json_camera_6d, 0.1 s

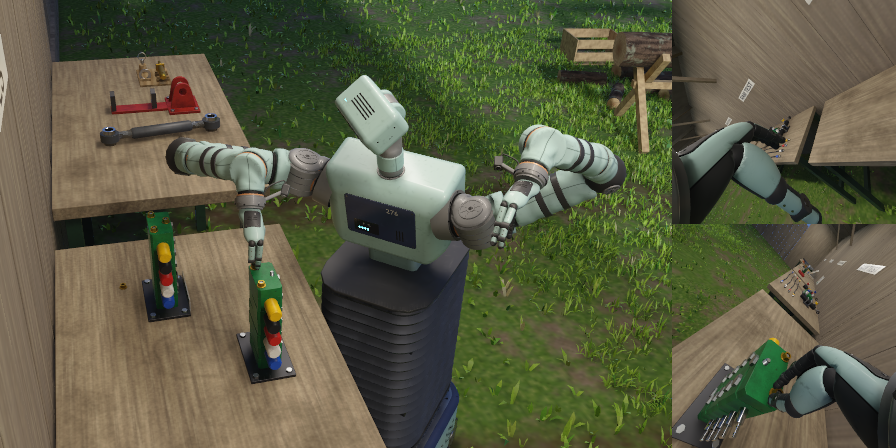R -170 83 1674, -5 86 50, 8 51 -86, 0, tips 13 30 104, 16 48 106, 5 37 60. L 316 26 1478, -19 96 22, 42 -13 90, 81, tips 13 11 103, 20 -88 105, 5 -90 105. Base. Camera 1157, 4 -86 -51
{"right": {"position": [-0.170, 0.083, 1.674], "rotation": [0.995, 0.002, 0.096, 0.081, 0.506, -0.859], "gripper": 0.000, "thumb": [0.013, 0.030, 0.104], "index": [0.016, 0.048, 0.106], "middle": [0.005, 0.037, 0.060]}, "left": {"position": [0.316, 0.026, 1.478], "rotation": [-0.890, -0.259, 0.375, 0.416, -0.127, 0.900], "gripper": 0.081, "thumb": [0.013, 0.011, 0.103], "index": [0.020, -0.088, 0.105], "middle": [0.005, -0.090, 0.105]}, "base": [0.000, 0.000, 0.000]}

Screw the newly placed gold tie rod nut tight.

{"right": {"position": [-0.173, 0.083, 1.673], "rotation": [0.996, 0.004, 0.094, 0.079, 0.505, -0.859], "gripper": 0.000, "thumb": [0.012, 0.035, 0.102], "index": [0.016, 0.044, 0.104], "middle": [0.005, 0.037, 0.060]}, "left": {"position": [0.315, 0.026, 1.478], "rotation": [-0.890, -0.257, 0.376, 0.417, -0.128, 0.900], "gripper": 0.081, "thumb": [0.013, 0.011, 0.103], "index": [0.020, -0.089, 0.104], "middle": [0.005, -0.090, 0.105]}, "base": [0.000, 0.000, 0.000]}
